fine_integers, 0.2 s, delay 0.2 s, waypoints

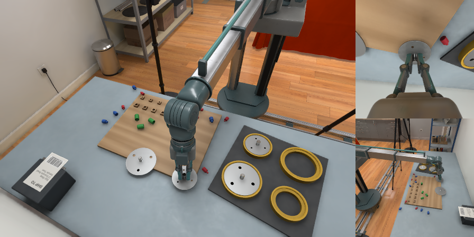R 1114 -42 35, 24 9 -97, -34 94 0, 11. Base. Camera 1369 97 633, -58 -32 -75, -41 91 -7
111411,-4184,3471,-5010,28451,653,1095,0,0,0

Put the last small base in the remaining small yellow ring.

111411,-4184,4071,-5045,28493,592,0,4,59,1
